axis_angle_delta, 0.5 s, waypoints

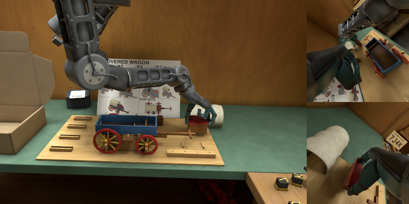R 377 71 898, 0 -1 -100, 97 22 0, 80, tips 15 0 125, 24 96 127, 7 94 125, -10 41 58. L -13 -28 1073, -4 17 -98, -98 -22 1, 0, tips 16 -40 106, 20 -51 107, 7 -44 68, -10 -41 60. Base. Camera 372 -778 1308, -20 91 -37, 97 23 3

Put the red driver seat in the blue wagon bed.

right position: -3.4 -2.7 8.7; rotation: 0.04 -0.03 1.00 18.0; gripper: 6.5; thumb: 0.0 1.6 0.1; index: 0.0 -0.1 0.1; middle: 0.0 -1.1 -0.1; ring: 0.0 0.0 -0.1
left position: 0.0 0.0 0.0; gripper: 0.0; thumb: 0.1 -0.2 -0.1; index: -0.1 0.2 -0.1; middle: 0.0 0.0 0.0; ring: 0.0 0.0 -0.1
